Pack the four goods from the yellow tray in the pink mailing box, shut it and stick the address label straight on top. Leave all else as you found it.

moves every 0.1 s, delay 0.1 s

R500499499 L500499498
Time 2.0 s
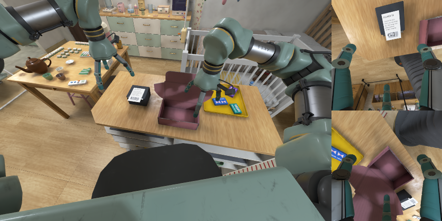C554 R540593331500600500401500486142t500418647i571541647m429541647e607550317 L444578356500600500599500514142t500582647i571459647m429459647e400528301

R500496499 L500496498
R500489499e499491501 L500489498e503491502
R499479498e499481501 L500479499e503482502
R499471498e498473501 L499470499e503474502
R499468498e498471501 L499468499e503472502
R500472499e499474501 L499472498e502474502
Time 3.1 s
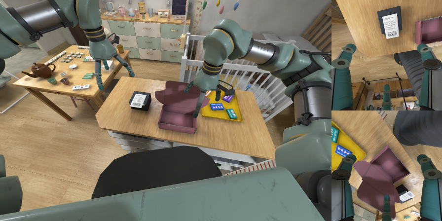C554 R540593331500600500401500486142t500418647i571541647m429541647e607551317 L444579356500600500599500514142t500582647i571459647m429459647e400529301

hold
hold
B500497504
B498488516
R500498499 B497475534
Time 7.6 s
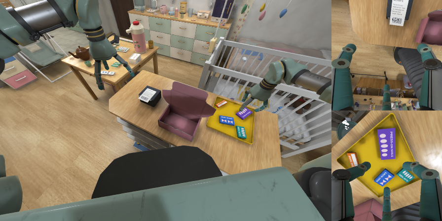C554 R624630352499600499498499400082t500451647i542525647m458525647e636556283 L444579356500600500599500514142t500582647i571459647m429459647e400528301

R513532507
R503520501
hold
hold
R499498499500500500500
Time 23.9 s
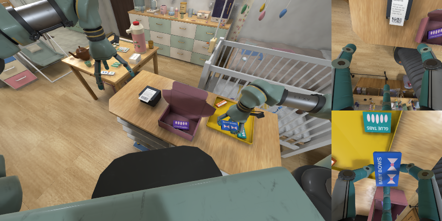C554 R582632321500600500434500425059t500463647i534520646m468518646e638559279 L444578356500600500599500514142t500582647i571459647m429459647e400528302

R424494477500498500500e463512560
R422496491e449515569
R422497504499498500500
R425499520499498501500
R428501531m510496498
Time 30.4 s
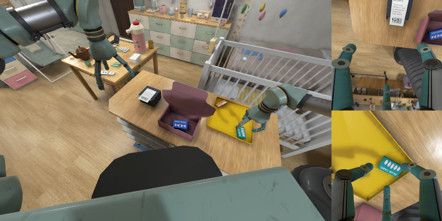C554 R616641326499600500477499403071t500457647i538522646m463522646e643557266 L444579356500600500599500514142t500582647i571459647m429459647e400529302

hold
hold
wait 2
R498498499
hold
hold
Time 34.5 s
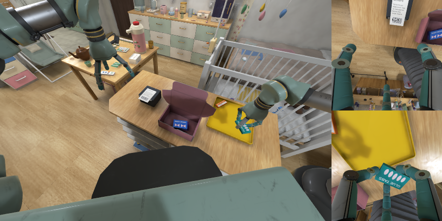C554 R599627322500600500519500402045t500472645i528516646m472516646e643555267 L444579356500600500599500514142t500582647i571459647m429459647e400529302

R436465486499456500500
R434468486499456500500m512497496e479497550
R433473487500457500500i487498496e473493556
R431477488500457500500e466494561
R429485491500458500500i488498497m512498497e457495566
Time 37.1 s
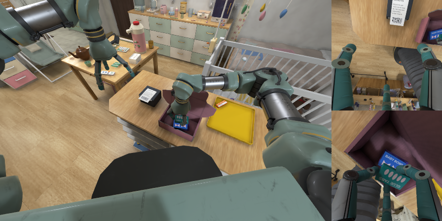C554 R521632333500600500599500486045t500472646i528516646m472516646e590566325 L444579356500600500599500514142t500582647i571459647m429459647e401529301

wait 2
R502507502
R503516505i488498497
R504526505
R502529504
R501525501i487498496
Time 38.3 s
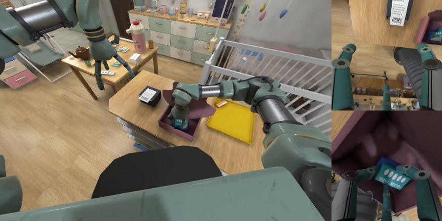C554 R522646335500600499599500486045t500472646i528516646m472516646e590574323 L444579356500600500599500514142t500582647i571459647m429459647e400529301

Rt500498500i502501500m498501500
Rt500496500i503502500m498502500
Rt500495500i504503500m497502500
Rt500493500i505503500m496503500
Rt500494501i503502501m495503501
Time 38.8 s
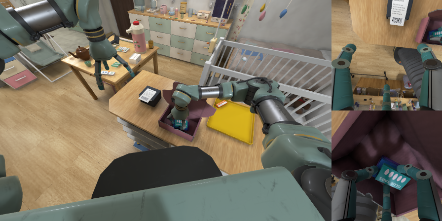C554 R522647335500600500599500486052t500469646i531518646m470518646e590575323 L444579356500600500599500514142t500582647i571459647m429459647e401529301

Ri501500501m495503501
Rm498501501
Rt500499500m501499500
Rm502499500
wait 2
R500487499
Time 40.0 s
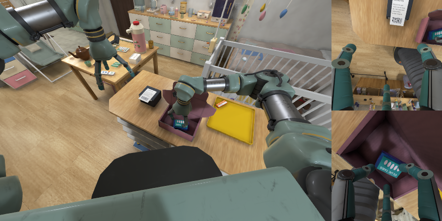C554 R524633333500600500599500486062t500461646i534520647m466519647e592567324 L444579356500600500599500514142t500582647i571459647m429459647e401529301

R542445463
R548448463500502500500
R556453472500506500500
R562458484499510500500
R568466500499516499500
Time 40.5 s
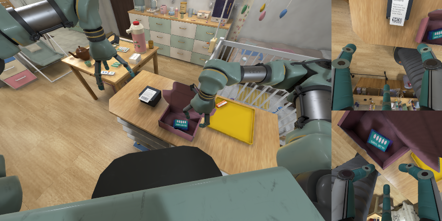C554 R542611321500600501598500483062t500461646i534520647m466519647e609553315 L444579356500600500599500514142t500582647i571459647m429459647e400529301

R570475514499520499500
R569484528500523499500
R567492537500525500500
R563501544500525500500
R559510548500524500500
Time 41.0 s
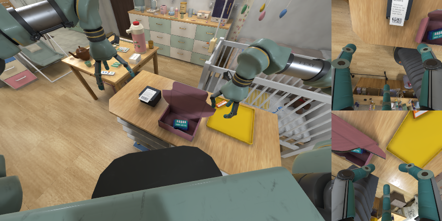C554 R571603329499600500589500454062t500461646i534520647m466519647e630548294 L444579356500600500599500514142t500582647i571459647m429459647e400529302

R553519552500523499500
R548526554501521499500
R541534556501520499500
R535540556501518499500
R529546556501516499500
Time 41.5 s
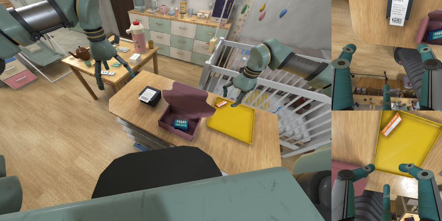C554 R593613352499600499569500428062t500461646i534520647m466519647e632552291 L444579356500600500599500514142t500582647i571459647m429459647e400529302

R525548555501515499500
R522550551501514499500
R519549545501512499500
R512544531501508499500
R505536517
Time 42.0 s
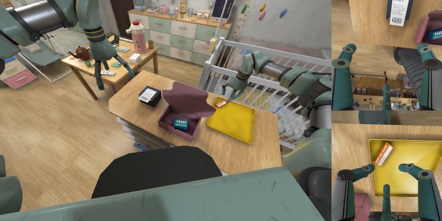C554 R604633373499600499553499415062t500461646i534520647m466519647e621561304 L444579356500600500599500514142t500582647i571459647m429459647e400529301

R499523506
hold
hold
hold
hold
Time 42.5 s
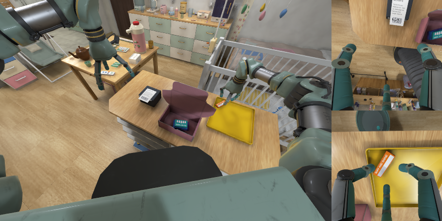C554 R605641376500600500551500414062t500461646i534520647m466519647e616566308 L444579356500600500599500514142t500582647i571459647m429459647e400529301

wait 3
R498498498
hold
hold
R499498499500501500500
hold
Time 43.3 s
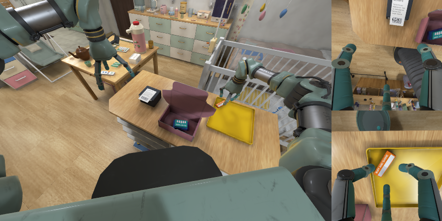C554 R605641376500600500551500414062t500461646i534520647m466519647e616566308 L444579356500600500599500514142t500582647i571459647m429459647e400529301

hold
R498508498
R498518499500501500500
R498524498
R498523499
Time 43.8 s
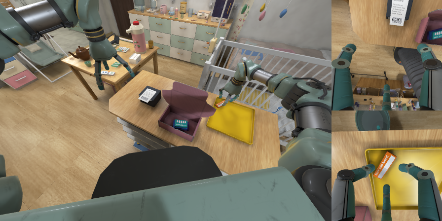C554 R604646376500600499550500413062t500461646i534520647m466519647e615569309 L444579356500600500599500514142t500582647i571459647m429459647e400529301

R499520499
R499517499
R499511498
R499505498
hold
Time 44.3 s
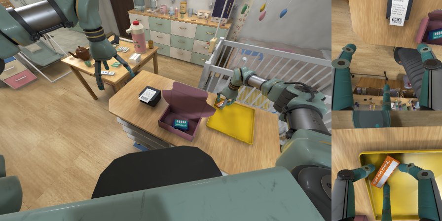C554 R604653376500600499550500413062t500461646i534520647m466519647e613573309 L444579356500600500599500514142t500582647i571459647m429459647e400529301

Rt500504500i496498500m504498500
Rt500512500i490494500m511494500
Ri490494500
Rt500504500i496497500m504498500
Rt500504499i494497498m506497498
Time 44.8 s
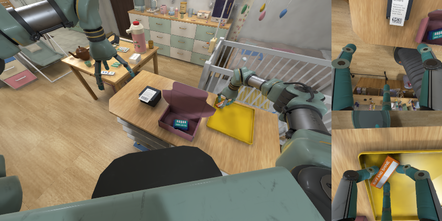C554 R605653377500600500550500413044t500471647i527516647m474515647e613573309 L444579356500600500599500514142t500582647i571459647m429459647e400529301

Rt500507498i491495497m509495497
Rt500509497i489493496m511493496
Ri492494497
Rt500510497i495494498
Ri498494499m502494499
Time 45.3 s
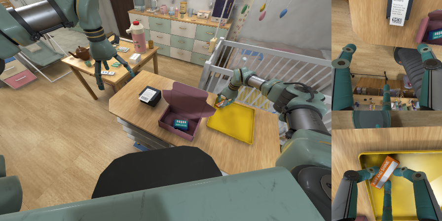C554 R604653377500600500550500413033t500472646i518513644m482513644e613573309 L444579356500600500599500514142t500582647i571459647m429459647e400529301

Ri499494499
Ri496495498m504495498
R499497498
R499489498
R499478498
R498465496500502500500
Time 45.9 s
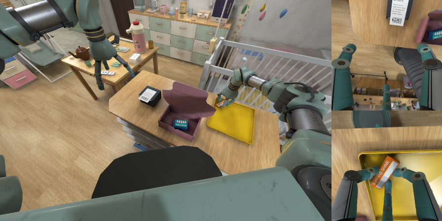C554 R604653376500600499550500413031t500472646i517513644m484514644e613572309 L444579356500600500599500514142t500582647i571459647m429459647e400529301

R495459490500504500500
R489463473500512500500i498494499m502493499
R483471455500520500500
R478481438500528500500
R475487430500532500500
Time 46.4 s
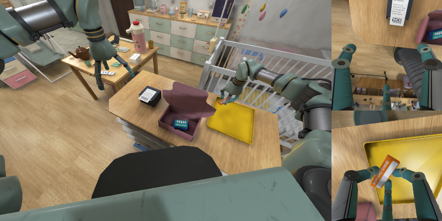C554 R602639370500600500540500408030t500472646i516513644m484513644e621565303 L444579356500600500599500514142t500582647i571459647m429459647e400529301

R472490427500533500500
R469491427499532501500
R465491429499530501500
R461491431499528501500
R457490434500525500500i499493499m501493498
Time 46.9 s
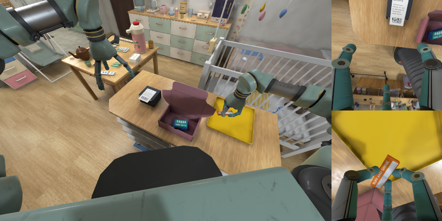C554 R590635341500600500495500400030t500472647i516513644m484513645e634563286 L444579356500600500599500514142t500582647i571459647m429459647e400529302

R453489436499523500500
R445488445499520500500
R438489456499518501500
R431492476499514501500
R427496495500511500500
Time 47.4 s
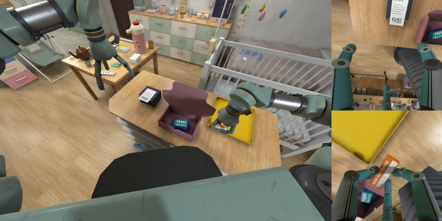C554 R569631317500600501463501407030t500472647i517513645m484513644e633566288 L444579356500600500599500514142t500582647i571459647m429459647e400529302

R426499514500507500500e437520566
R428501526
R433502533
R438502534
R448502529
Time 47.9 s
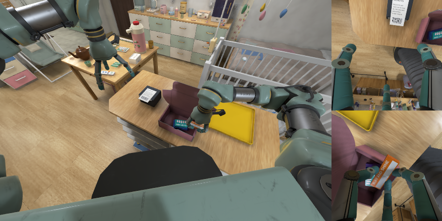C554 R540631321500600500454500411030t500471647i517513645m484513644e609573312 L444579356500600500599500514142t500582647i571459647m429459647e401528301

R460501522i500493498m500493499
R476500513
R488499506
hold
hold
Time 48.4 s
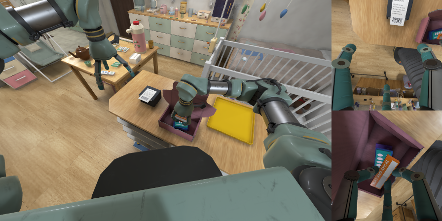C554 R524632331500600500454500411030t500471647i517512644m484512645e594575321 L444579356500600500599500514142t500582647i571459647m429459647e401528301

R501499499
hold
hold
R501499499
R502500499
hold
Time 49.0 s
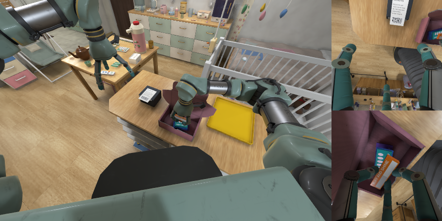C554 R524632331500600500454500411030t500471647i517512644m484512645e594575321 L444579356500600500599500514142t500582647i571459647m429459647e401528301

hold
hold
R502509502i500494499m500492498
R503519504
R503525504
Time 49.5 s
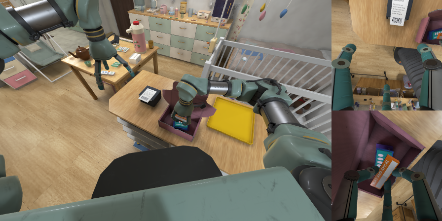C554 R524632331500600500454500411030t500471647i517512644m484512645e594575321 L444579356500600500599500514142t500582647i571459647m429459647e400528301

R502524502i497496498m503496498
R501519500
R500515499t500508498i498497499m502497499
R500509499t500502499i500498500m500498500
Rt500499500i502500500m498499500
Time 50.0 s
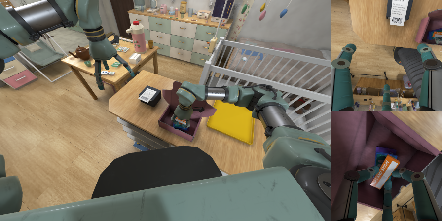C554 R525642332500600500454500411030t500471647i516513644m484513644e594581319 L444579356500600500599500514142t500582647i571459647m429459647e400528301

Rt500497500i503500500m497500500
Rt500496500i504501500m496501500
Rt500496500i505502500m495501500
Rt500496500m496501500
R500499499t500500499i505502501m494502501
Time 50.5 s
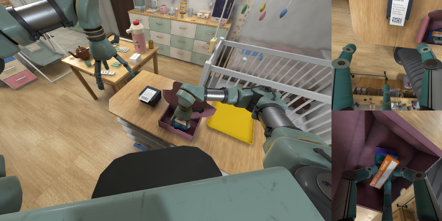C554 R525643332500600500454500411038t500467647i519514644m481514644e594581319 L444579356500600500599500514142t500582647i571459647m429459647e401528301

Rt500501500i506501502m494502502
Rm494502502
Rt500501500i504501501
Ri503501501
Rm498501501
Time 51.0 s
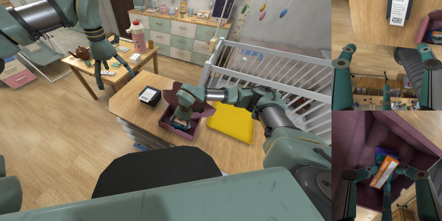C554 R525643332500600500454500411047t500467647i526516646m474516646e594582319 L444579356500600500599500514142t500582647i571459647m429459647e401528301

Rm498501501
R500497499t500496500i504502500m494503501 L500499499500499500500t500496500i496502500m504502500
R500488499t500487500i511506500m485508500 L499500501499495497500t500488500i489506500m511506500
R499476499i511506500m482509500 L498501505498490494500t500488500
R495459497501496502500t500491500m490505500 L495503510496482489500t500490500i491506500m509506500
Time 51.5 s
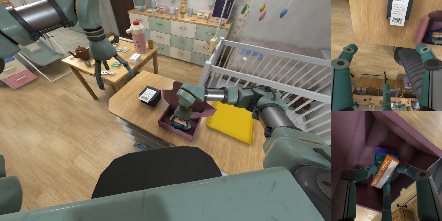C554 R525642332500600500454500411063t500460647i533520647m465520647e594580319 L444579357501600499599499516132t500574647i564463647m436463647e400529301

R490446494502491504500m497501500 L493504514494475486500t500493500i491506500m509506500
R484437490503484508500i502501500m502499500 L492506516493468482500t500495500i490506500m510506500
R479434489505477511500 L492507518492465480500t500495500i490505500m510505500
R478435491506470514500 L491507519492463479500t500494500i490505500m510505500
R480439496507465516500 L492507520491463479500t500493500i490506500m510506500
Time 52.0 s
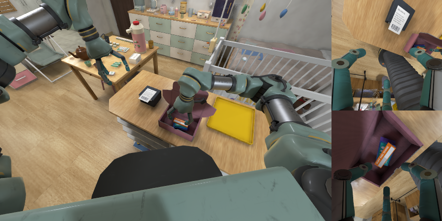C554 R521622330492600503468500405076t500454647i539523646m459523647e595570322 L443581362522597495585483550106t500564647i551470647m448470647e399536302

R485447501507463518500 L492507518492465480500t500492500i491505500m509505500
R488453506508462518500 L493506516493468482500t500492500i496502500m504502500
R491460509508462519500 L495505512495475486500t500491500i497502500m503502500
R493464512508462518500 L497503508496481489500t500491500
R494469512507465517500 L498501504498489494500t500500499i495503499m505503499
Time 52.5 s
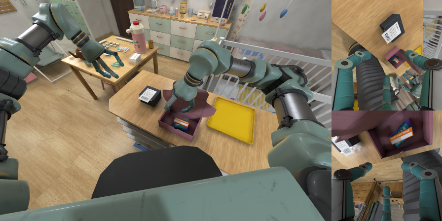C554 R513599331466594503519510402076t500454647i539523646m460523647e600562320 L440584371549587502545473585083t500553647i542476647m458476647e396547302

R496474512507469515500 Lt500489498i481511496m519511496
R496480509506475512500 Lt500496499i496502499m504502499
R498485507504482509500 L501499498t500497501i504498501m496498501
R499491503502489506500 Lt500502501
R499495501501495503500
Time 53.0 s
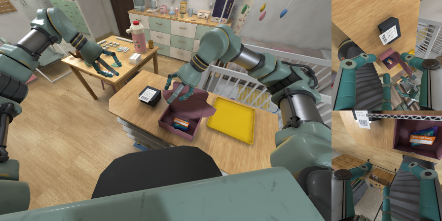C554 R510589336448585492554526420076t500454647i539523646m460523647e604561318 L440584372554584505535472590064t500544646i533481646m467481646e394549301

hold
hold
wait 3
L501498498
L501498497
hold
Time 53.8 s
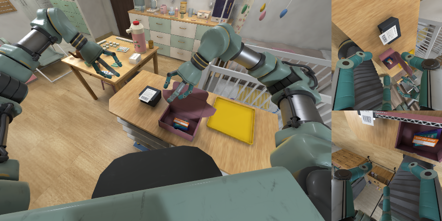C554 R510588336447584490557528423076t500454647i539523646m460523647e604562318 L440584372553584505535472590075t500546647i540477647m460477647e394549301

L501498497
hold
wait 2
B500501498
B499504490
B497510477
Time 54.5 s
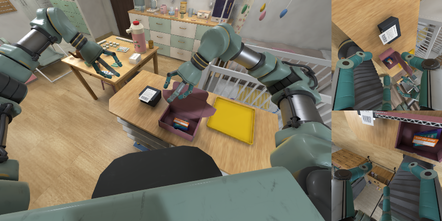C554 R510588336447584490557528423076t500454647i539523646m460523647e604562318 L440584372553584505535472590075t500546647i540477647m460477647e394549301

B496517463
R499498497 B495523450
B494528439
B493532431
B492535424
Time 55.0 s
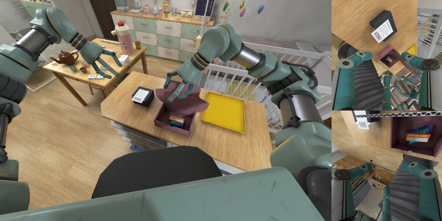C554 R510588336446584490557528423076t500454647i539523646m460523647e603562318 L440584372553584505535472590075t500546647i540477647m460477647e393549300

B492537420
B492537418
B493536421
B493534425
B494532431
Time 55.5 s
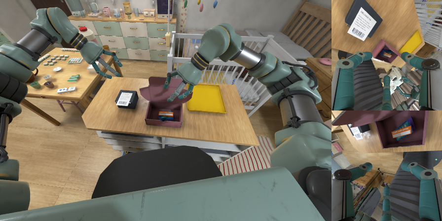C554 R510588336447584491557528423076t500454647i539523646m460523647e604562319 L440584372554584505535472590075t500546647i540477647m460477647e394549301

B494528440
B495522451
B496516464
B498510478
hold
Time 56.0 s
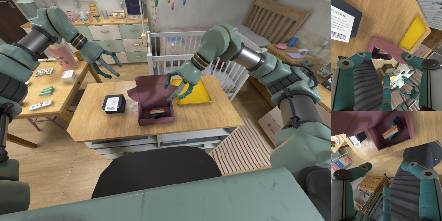C554 R510588336447584491557528423076t500454647i539523646m460523647e605562319 L440584372554584505535472590075t500546647i540477647m460477647e395549301

hold
hold
hold
hold
hold
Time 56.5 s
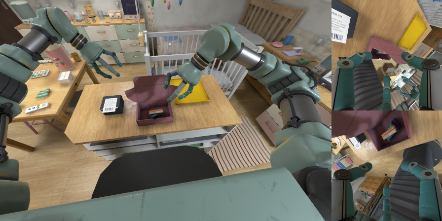C554 R510588336447584490557528423076t500454647i539523646m460523647e603562318 L440584372553584505535472590075t500546647i540477647m460477647e394549300

hold
hold
hold
R503499509 L505506500
R506499521 L509514501
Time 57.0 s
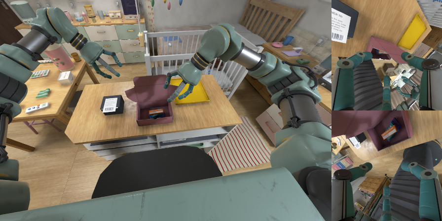C554 R510588336447584491557528423076t500454647i539523646m460523647e604562318 L440584372554584505535472590075t500546647i540477647m460477647e394549301

R509499538 L515523501
R512499551 L518528502
R514499559 L518527501
R515500563 L515523501
R515500564 L510513499
